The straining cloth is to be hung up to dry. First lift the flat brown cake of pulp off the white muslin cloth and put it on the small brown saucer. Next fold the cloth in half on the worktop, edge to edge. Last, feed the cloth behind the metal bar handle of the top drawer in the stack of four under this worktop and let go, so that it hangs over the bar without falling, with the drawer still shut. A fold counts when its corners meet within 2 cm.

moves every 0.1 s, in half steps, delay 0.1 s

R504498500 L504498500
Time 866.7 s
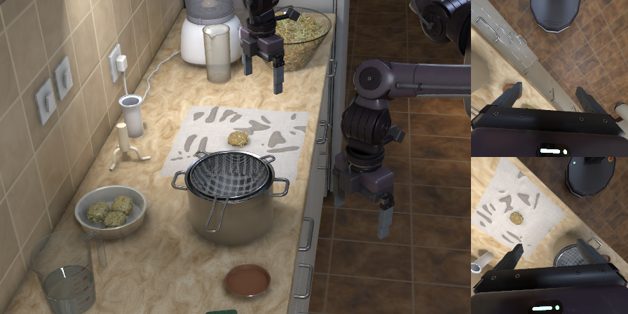C534 R508718642500600500557500418110e572633680 L551729525500600500557500418110e621645502

hold
R502498506500502502500
R499498514498504504500
R495500524498508504500
R492502532498512504500e504504508
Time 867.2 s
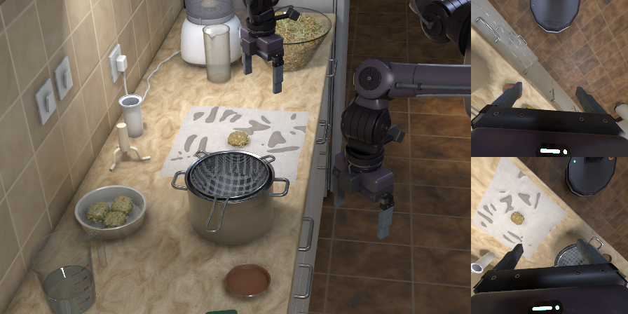C534 R507718643499600499556500417110e572634681 L551729525500600500557500418110e621645502

R488504541498514506500e509506512
R486506547496516508500e511512517
R487512553496518508500
R489516557497518510500
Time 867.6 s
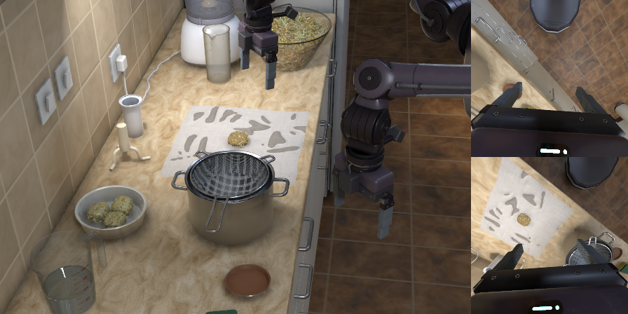C534 R504719652495600498547500412110e575636685 L551729525500600500557500418110e621645502

R489522561495520510500
R489528561494522508500
R491536561494522508500e509538528
R495544556494522506500e510546530
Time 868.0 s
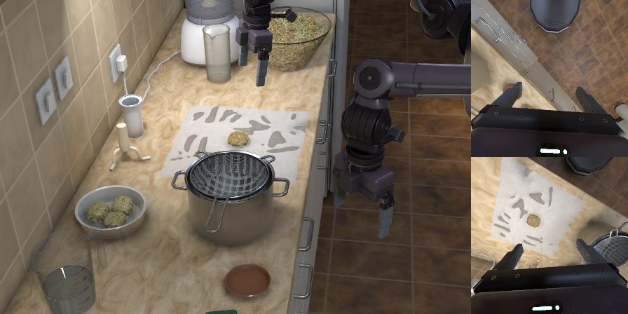C534 R501724665487599495532499405110e580641692 L551729525500600500557500418110e621645502

R497550550494522506500e507548526
R498556544496520506500e503550522
R498560536496520506500e499552518
R497562528496518504500e495552514
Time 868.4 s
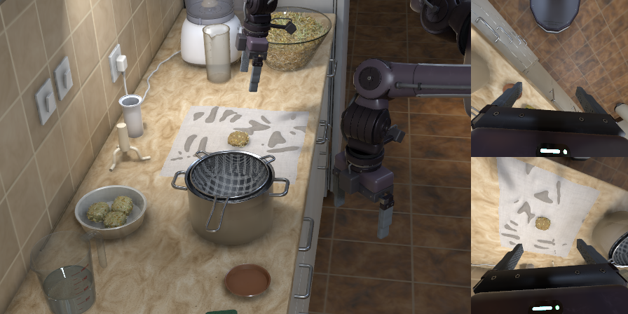C534 R499736677482598493517496401110e583651698 L551729525500600500557500418110e621645502

R497564520498516504500e488552509
R497562512498514502500e488552507
R494560504498512502500e486548503
R492556500500510504500e484540499
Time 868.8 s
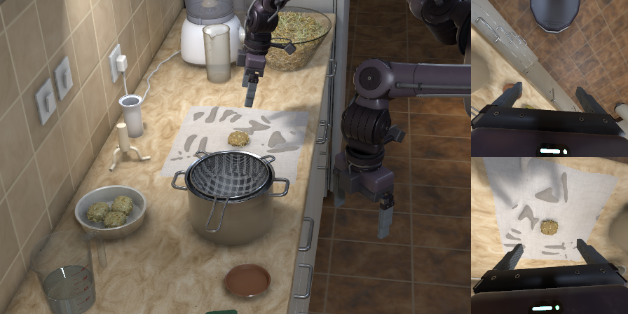C534 R497751682479598493504494400110e583662701 L551729525500600500557500418110e621645502

R494552496502508504500e482540497
R492544494502506504500e478536493
R490538493504504504500e480528493
R492534492504504504500e480528493
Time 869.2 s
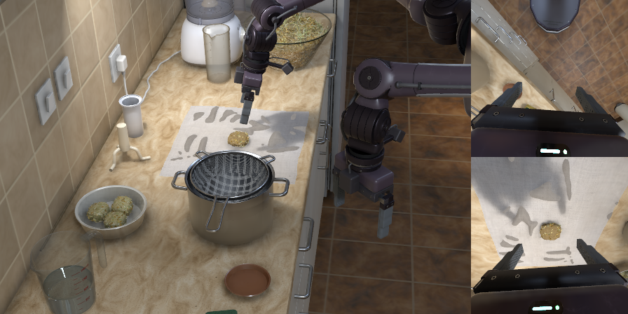C534 R495763681476597495498495400110e580670701 L551729525500600500557500418110e621645502

R490526493504504504500e480522491
R490520495e477514489
R492516494504502502500e479510489
R492510494504502504500e484510493
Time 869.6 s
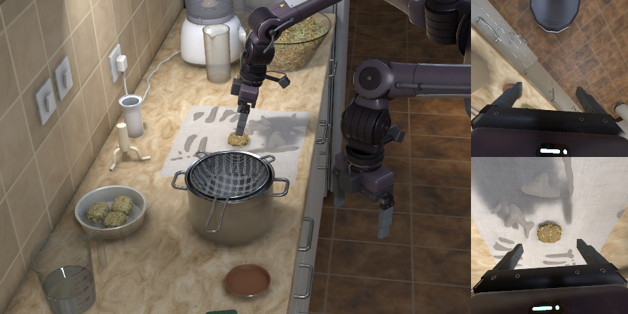C534 R492770680474597499495497400110e577674699 L551729525500600500557500418110e621645502

R496508494e488510493 Le494504504
R498504496502500502500
hold
hold
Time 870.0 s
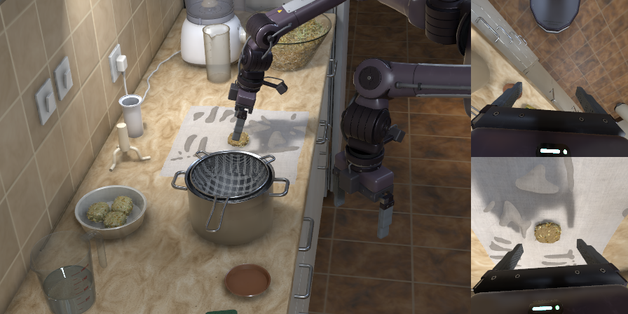C534 R490772679472596501494500400110e575676698 L551729525500600500557500418110e621645502

hold
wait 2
R506496500
hold
hold
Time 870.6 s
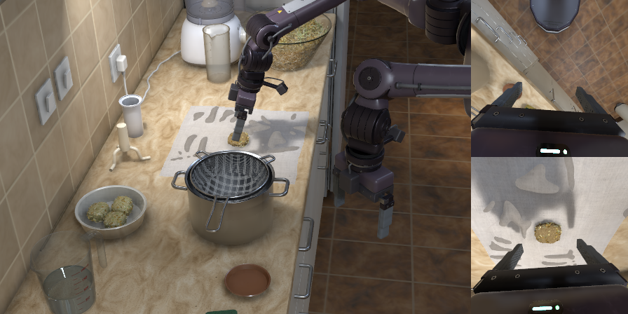C534 R490772679473596502494500400110e575676698 L551729525500600500557500418110e621645502

hold
R506514500500500500487
R506532502500500500476
R504536502
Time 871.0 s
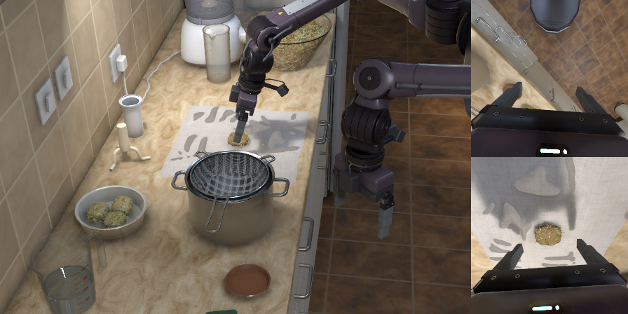C534 R491775679473596502494500400110e575676698 L551729525500600500557500418110e621645502

R504532502
R504518500
hold
hold
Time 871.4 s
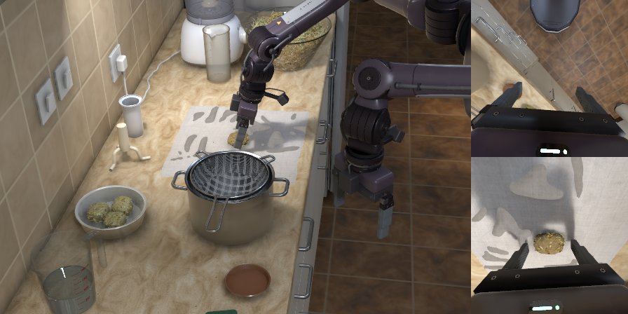C534 R491781680473596502494500400086e573676697 L551729525500600500557500418110e621645502

hold
hold
hold
R502500500
R502504500
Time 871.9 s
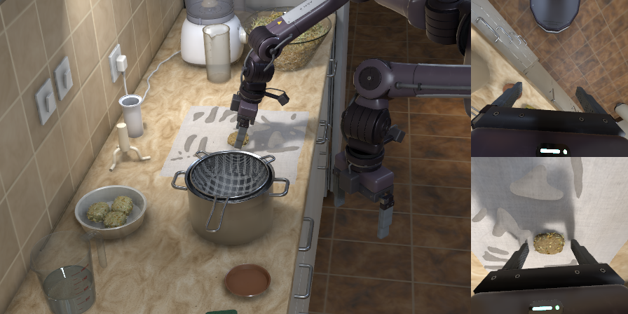C534 R491780680473596502494500400086e573676697 L551729525500600500557500418110e621645502

R504508500
R504508498
R502508498
R502508500
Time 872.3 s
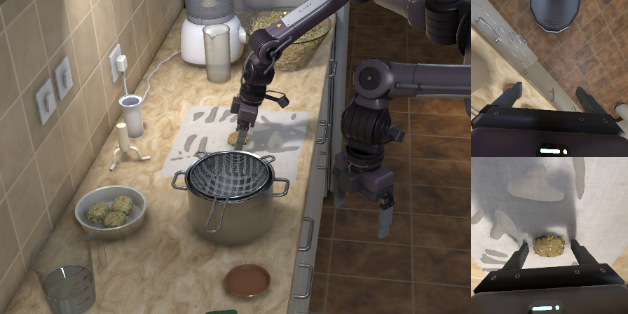C534 R491783680473596502494500400086e572676696 L551729525500600500557500418110e621645502

R504498500
hold
hold
hold
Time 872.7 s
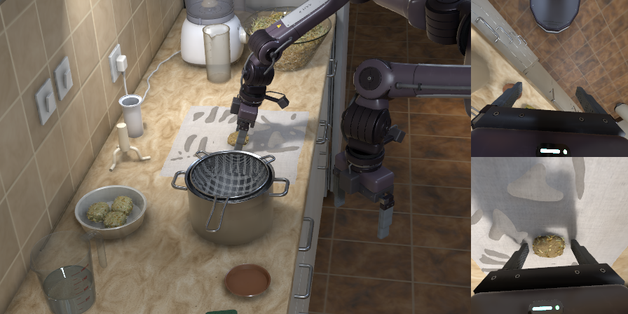C534 R491783679473596502494500400086e572676696 L551729525500600500557500418110e621645502

hold
hold
R504494500500500500497
R504490500
R502490500
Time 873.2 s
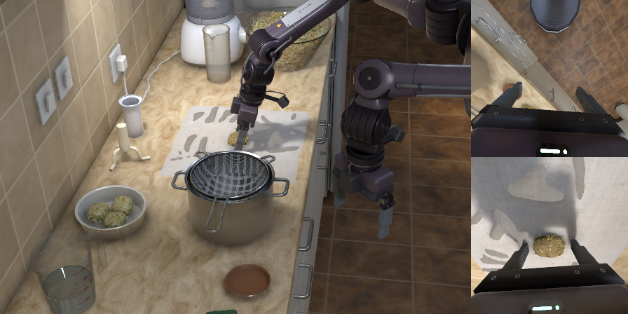C534 R491782680473596502494500400086e572676696 L551729525500600500557500418110e621645502

hold
R502496498500500502497
hold
R504498500500500500497
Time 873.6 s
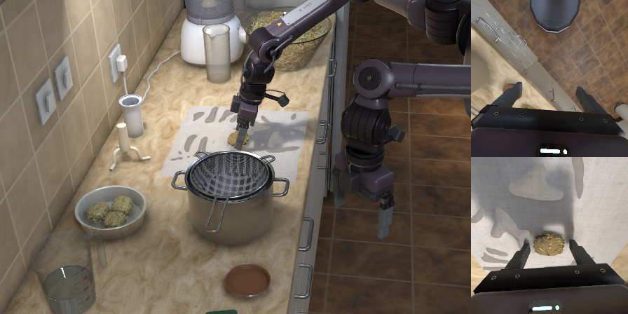C534 R491781680472596502494500400080e573676697 L551729525500600500557500418110e621645502

hold
R502498500500500500497
hold
R504498500500500500497
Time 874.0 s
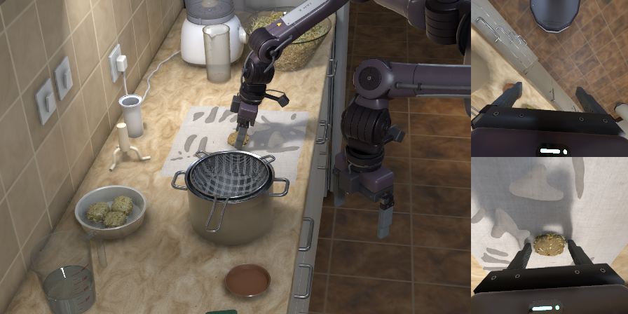C534 R491782680473596502494500400074e573676697 L551729525500600500557500418110e621645502

hold
R504496498500500500497
hold
R502498500500500502497
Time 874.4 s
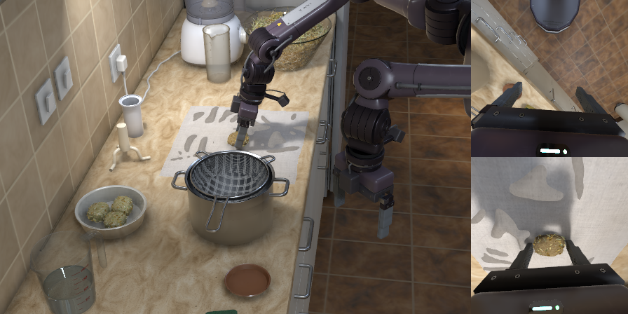C534 R491781680473596502494500400068e573676697 L551729525500600500557500418110e621645502

hold
R504498500500500500497
hold
R502496500500500500497
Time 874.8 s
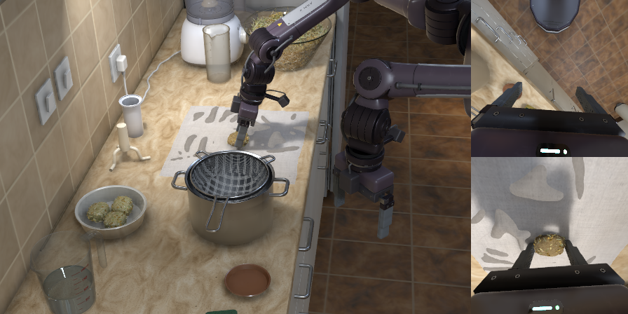C534 R491782680472596502494500400062e573676697 L551729525500600500557500418110e621645502

hold
R502498498500500500497
hold
R504498500500500500497
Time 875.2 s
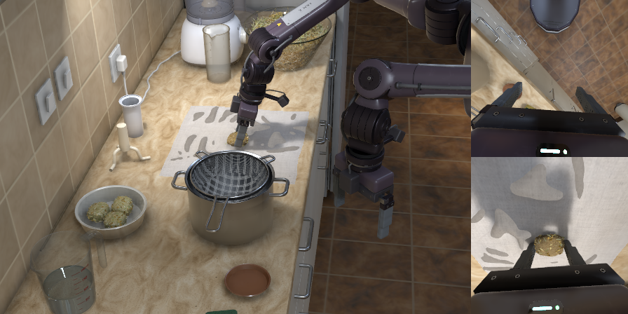C534 R491782680473596502494500400058e573676697 L551729525500600500557500418110e621645502

hold
hold
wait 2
R502470500
R502442496
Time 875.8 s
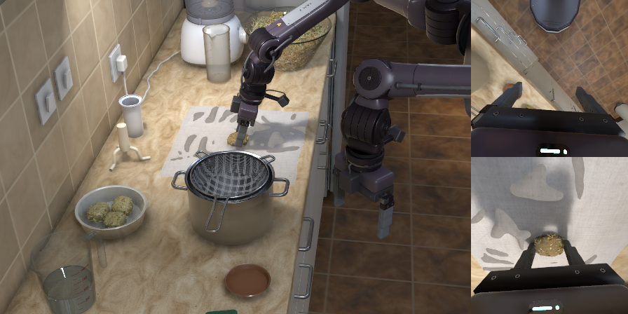C534 R491782680473596502494500400056e573676697 L551729525500600500557500418110e621645502

R505422474500496502500
R507410448500492502500
R506410428500488500500
R506416416500486498500
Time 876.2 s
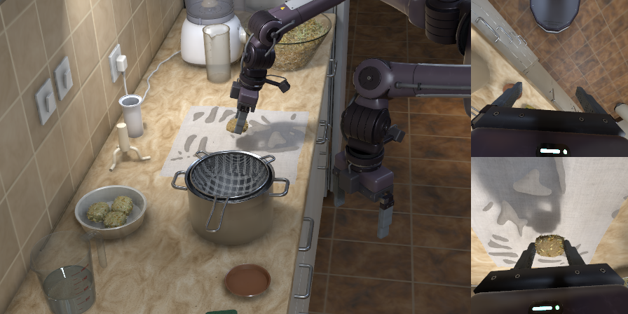C534 R491766674471596501497500400056e577675699 L551729525500600500557500418110e621645502

R505420410500484500500
R507424407500484500500
R507430404500486500500
R507438398500484500500
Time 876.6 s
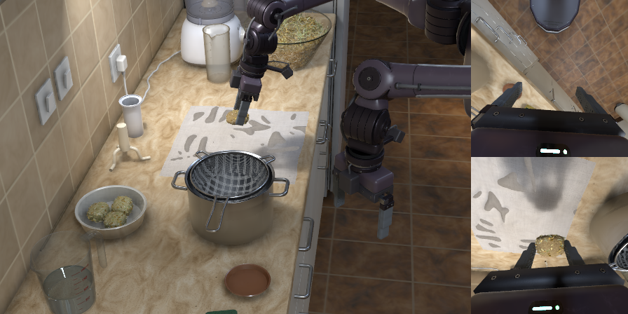C534 R492748654472596497509500400056e573675697 L551729525500600500557500418110e621645502

R508452391500482500500
R508464385500482500500
R508478383500484498500e439490439 Le494502506
R508490381500484500500e440484433
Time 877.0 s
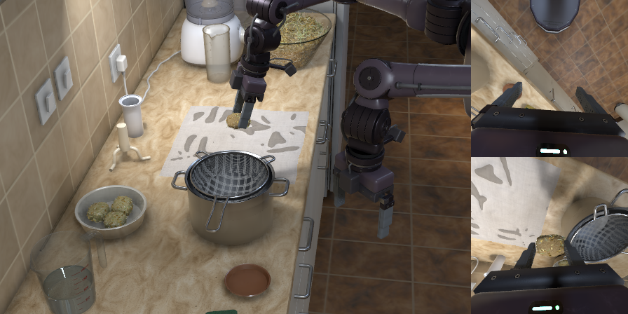C534 R493737631472596494522500402056e562675688 L551729525500600500557500418110e621645502

R508492381500484500500e444486431
R510498381500482500500e448476423
R510498381500482500500e454460418
R508494381500484500500e459452410
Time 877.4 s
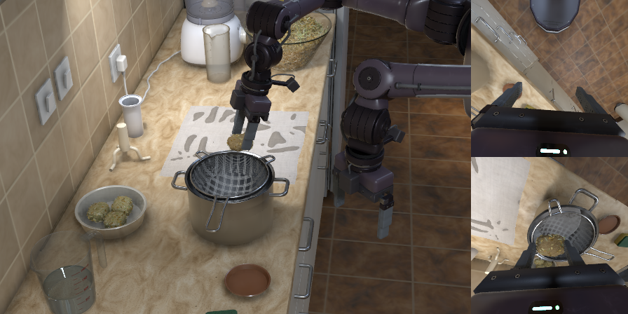C534 R494736604474596491534500406056e550670673 L551729525500600500557500418110e621645502

R510494381500484500500e465460406
R510496383498484502500e471478405
R508500383498482500500e477484401
R508508383500482500500e484482393
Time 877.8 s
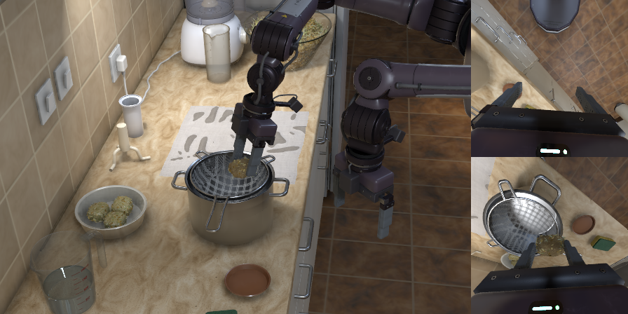C534 R495736578475596488546500411056e542662653 L551729525500600500557500418110e621645502

R508526389500484500500e490494394
R509548399500484500500
R508574417498488502500
R507594438498492502500
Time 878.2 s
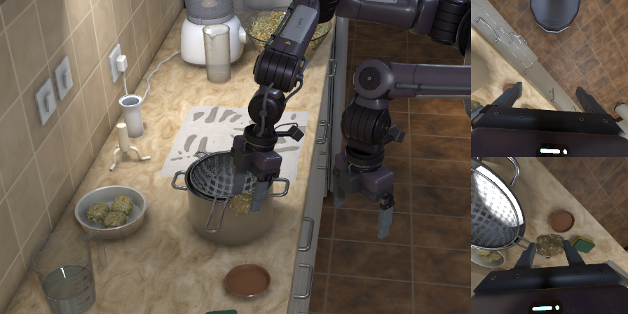C534 R496742553478596485557500418056e540661631 L551729525500600500557500418110e621645502

R504602456500492500500
R504600466500494500500e505552446
R505582476498496502500e506544458
R505556484498496502500e506536470
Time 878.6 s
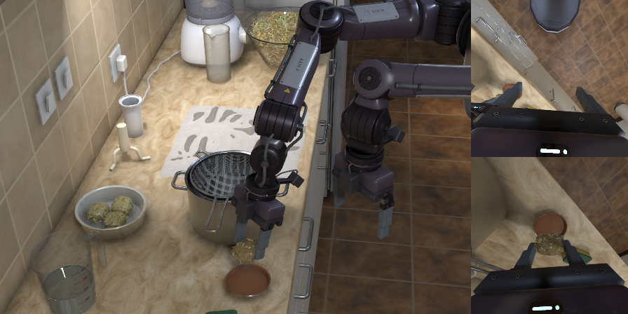C534 R496764541478596484562500421056e540672618 L551729525500600500557500418110e621645502

R504526494e503520478
R502506502500500500500
hold
R504498502
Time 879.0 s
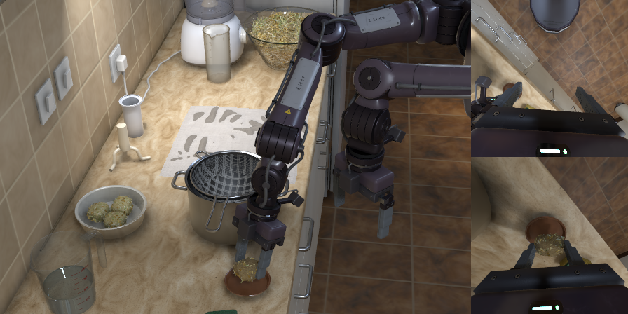C534 R497772539478596483563500422056e541676614 L551729525500600500557500418110e621645502

R502500502
R500516506
R499532510
R498536508
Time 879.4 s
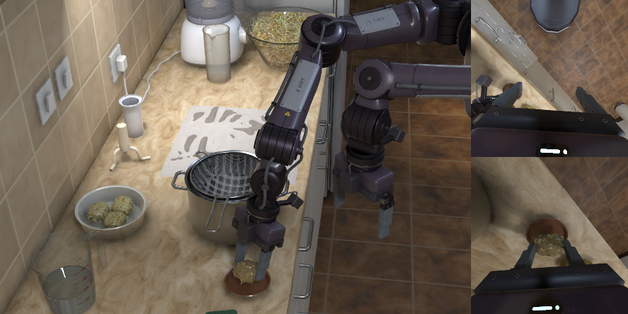C534 R496775540478596483563500422056e541677614 L551729525500600500557500418110e621645502

R500530502500500500507
R504516502
hold
R504498502
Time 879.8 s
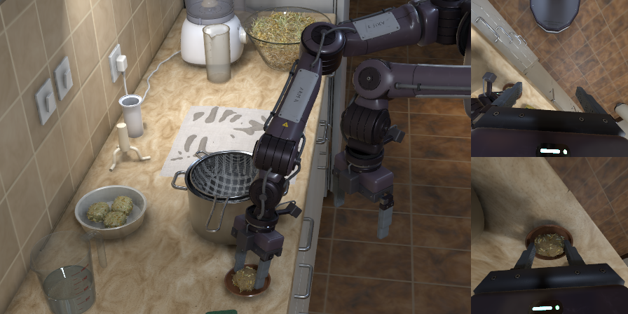C534 R496780541479596483563500422056e541681614 L551729525500600500557500418110e621645502

hold
R502498500
hold
hold
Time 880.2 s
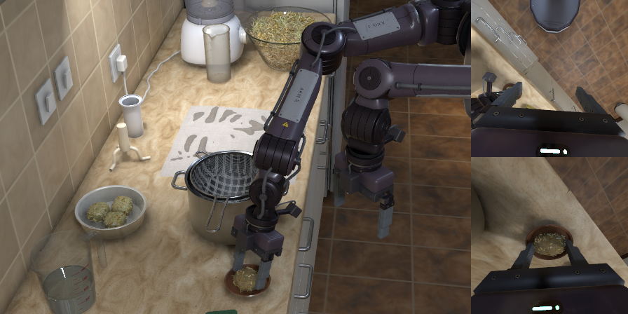C534 R496780540478596483563500422063e541681614 L551729525500600500557500418110e621645502

hold
R504490502
R504482502500500502510
R504470500
R508460502500500500513
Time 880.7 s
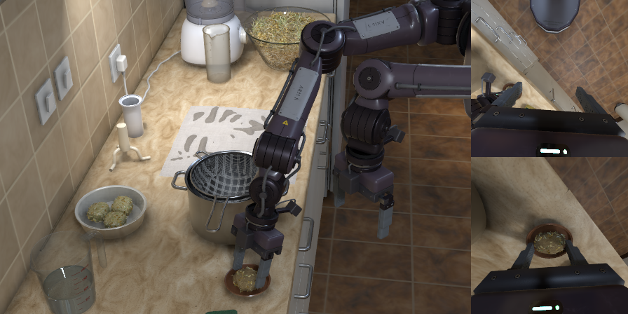C534 R496779541478596483563500422063e541680614 L551729525500600500557500418110e621645502

R520442505
R539430512502498500514e495458524
R558428529506482500500e494452540
R569436550512464499500e497452550
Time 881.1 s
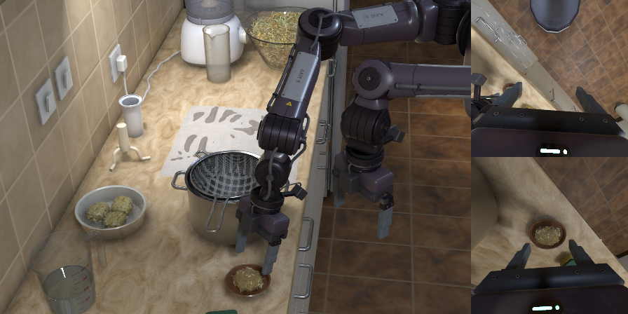C534 R500767542478596483563501423077e539673619 L551729525500600500557500418110e621645502

R573446564516450497500e499458556
R576456572518442497500e503460554
R576462576520438497500
R576464578520438497500
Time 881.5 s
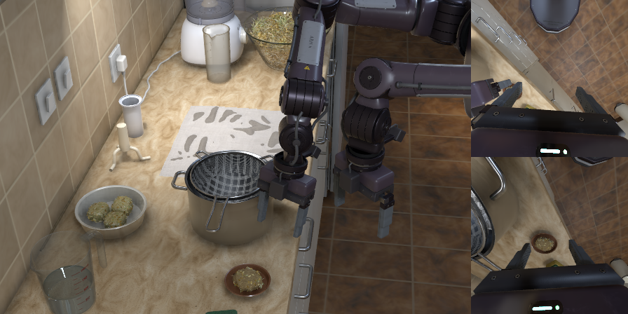C534 R515755555484598486586507450077e539663633 L551729525500600500557500418110e621645502

R569468585520440497500
R559476591520440497484
R545486602514446495500
R532496612508454496471e527502597
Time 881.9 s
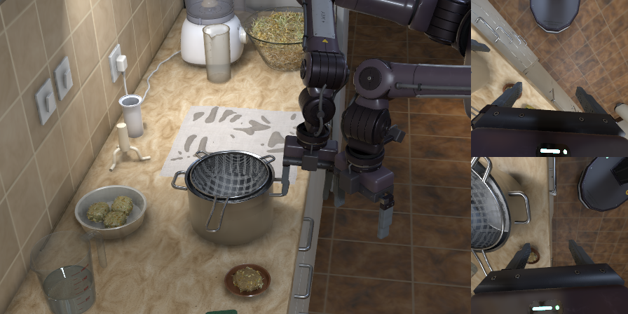C534 R529748573490599495599510495077e542658648 L551729525500600500557500418110e621645502

R520506621506456494500
R514510619506458494460
R512512618506460496464
R510512616508460496467
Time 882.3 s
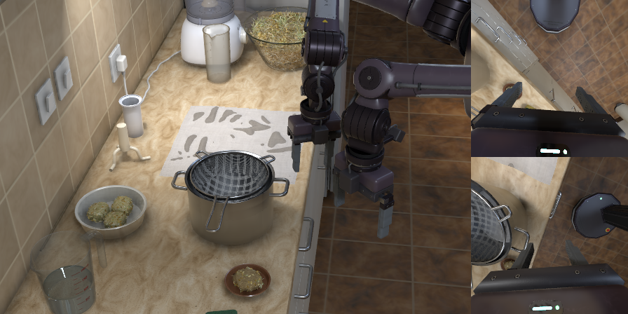C534 R534749599495600496596505529057e550662672 L551729525500600500557500418110e621645502

R500524610506462496500
R487542601506468496500
R466562580504480498500
R451572555
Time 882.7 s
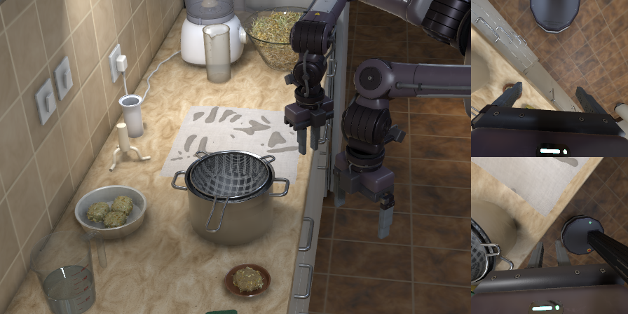C534 R533755624500600499584501554024e563673689 L551729525500600500557500418110e621645502

R456562534
R469544520
R486520509
R498502502
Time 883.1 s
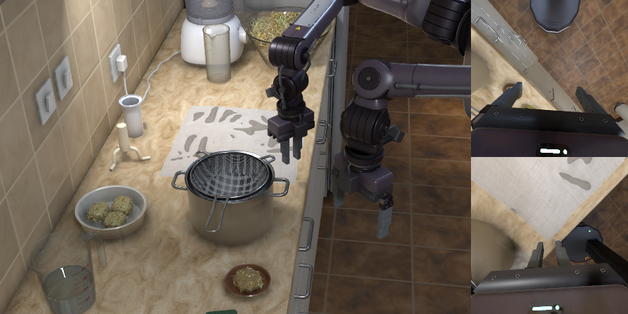C534 R524769633501600500582500557024e563675690 L550729525500600500557500418110e621645502

hold
hold
hold
hold
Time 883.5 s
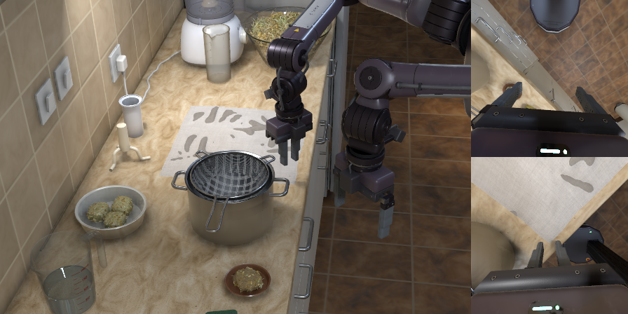C534 R523769633500600500582500557024e563675690 L551729525500600500557500418110e621645502

R502500498
hold
hold
hold
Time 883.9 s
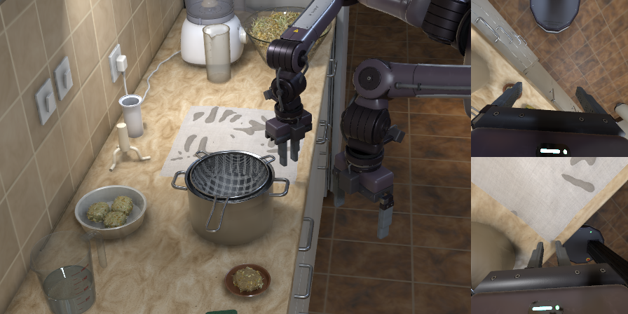C534 R523770633500600500582500557024e563675689 L551729525500600500557500418110e621645502

R502518500
R502538500
R504550500e483506483 Le494500506
R504552498e483510481
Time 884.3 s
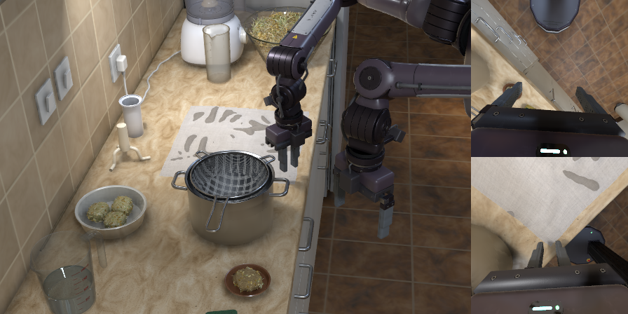C534 R523775633500600500582500557024e562675688 L551729525500600500557500418110e621645502

R506542500e485506483
R502524500e489504487
R504512500e494504492
hold
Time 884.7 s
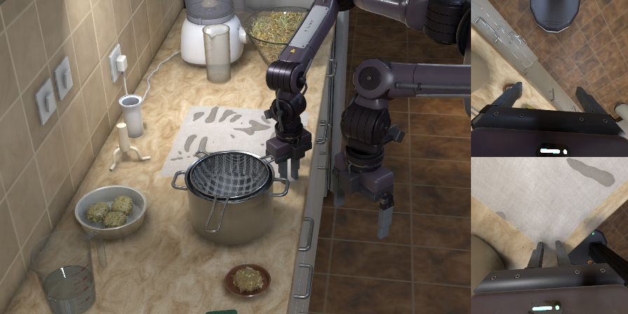C534 R523783633500600500582500557024e559676686 L551729525500600500557500418110e621645502

hold
hold
R502502502500500500490
R502502502500500500490
R504502502500500500490
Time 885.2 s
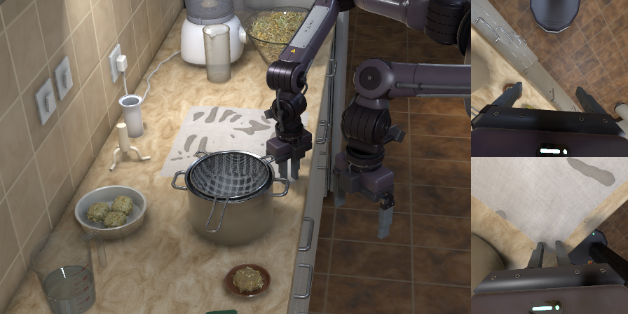C534 R523783633500600500582500557024e559677686 L551729525500600500557500418110e621645502

hold
hold
R502502500500502500493
R502502500500502500493
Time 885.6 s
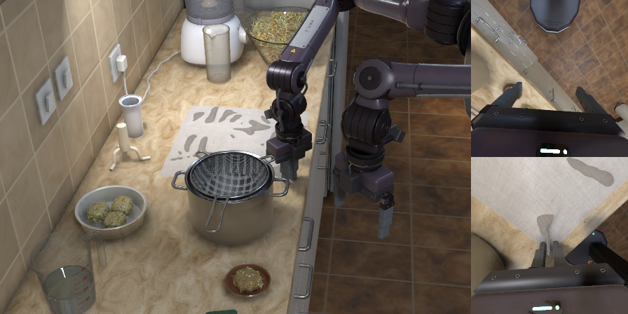C534 R523783633500600500582500557014e559677686 L551729525500600500557500418110e621645502

R504502502500500500493
hold
hold
hold
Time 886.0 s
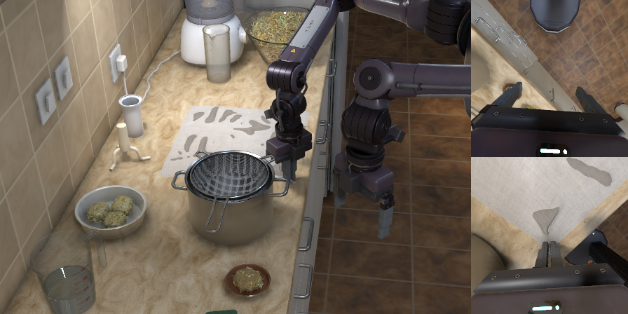C534 R523783633500600500582500557004e559677686 L551729525500600500557500418110e621645502

R504502500500500500495
hold
hold
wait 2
R498478508500502502500
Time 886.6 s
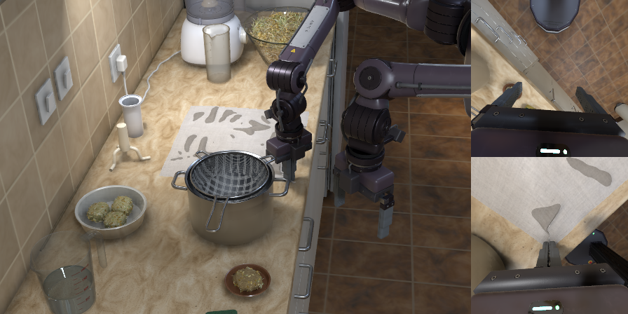C534 R523783633500600500582500557002e559677686 L551729525500600500557500418110e621645502

R489454515500506502500
R471438526500516504500
R456434534500526508500
R442436537501530510500
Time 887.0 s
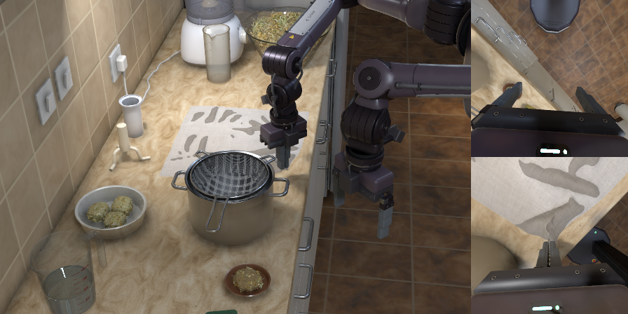C534 R518773637497600500587503550002e563676689 L551729525500600500557500418110e621645502

R434442535499534512500
R426450532497538514500
R419458530497542518500
R415466524495544522500
